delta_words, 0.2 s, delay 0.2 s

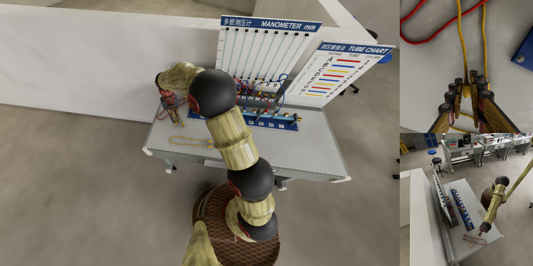R -157 705 501, 4 99 -10, 95 0 33, 12. Base. Camera 754, 0 87 50, 100 0 0

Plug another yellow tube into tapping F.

R left 9 up 115 away 22 tipaway 4 cw 10 tipright 2 close 12 B500500500
